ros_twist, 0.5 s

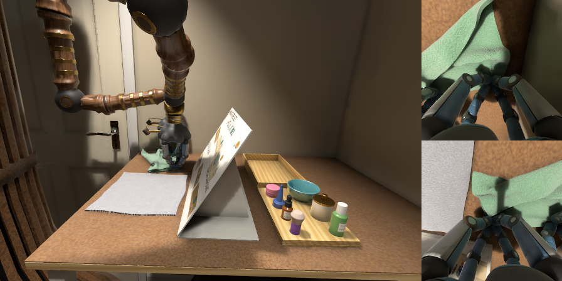R 498 129 21, -1 0 -100, 65 76 0, 2, tips 0 -10 179, 11 0 177, 0 11 178, -13 5 178. L 486 288 21, 0 0 -100, -58 81 0, 10, tips 0 11 179, 14 -1 178, 1 -18 176, -12 -2 179. Base. Camera 505 -675 349, 17 95 -27, 99 -17 4

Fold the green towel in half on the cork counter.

right_twist: {linear: {x: 0.005, y: -0.005, z: 0.058}, angular: {x: -0.01, y: -0.10, z: -0.10}}
right_gripper: {position: 0.000}
right_thumb: {thumb_x: 0.000, thumb_y: 0.000, thumb_z: 0.000}
right_index: {index_x: 0.000, index_y: 0.000, index_z: 0.000}
right_middle: {middle_x: 0.000, middle_y: 0.000, middle_z: 0.000}
right_ring: {ring_x: 0.000, ring_y: 0.000, ring_z: 0.000}
left_twist: {linear: {x: 0.017, y: -0.005, z: 0.056}, angular: {x: -0.01, y: -0.08, z: 0.00}}
left_gripper: {position: 0.000}
left_thumb: {thumb_x: 0.000, thumb_y: 0.000, thumb_z: 0.000}
left_index: {index_x: 0.000, index_y: 0.000, index_z: 0.000}
left_middle: {middle_x: 0.000, middle_y: 0.000, middle_z: 0.000}
left_ring: {ring_x: 0.000, ring_y: 0.000, ring_z: 0.000}
cmd_vel: {linear: {x: 0.000, y: 0.000}, angular: {z: 0.000}}
